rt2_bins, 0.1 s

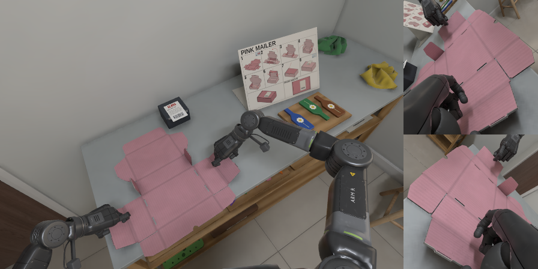R 544 -273 789, 10 5 -99, 1 100 5, 29, tips 16 17 107, 16 77 107, 6 44 74, -10 40 66, -21 39 59. L 533 187 788, 11 -4 -99, -7 100 -4, 29, tips 16 -17 106, 16 -77 107, 6 -44 74, -10 -40 66, -21 -39 60. Base. Camera 164 -11 1561, 56 -26 -78, -51 -86 -8

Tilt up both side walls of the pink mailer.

0 128 129 129 128 126 128 189 128 128 128 128 128 128 128 128 128 128 128 128 128 128 128 128 127 129 129 127 128 188 128 128 128 128 128 128 128 128 128 128 128 128 128 128 128 128 128 128
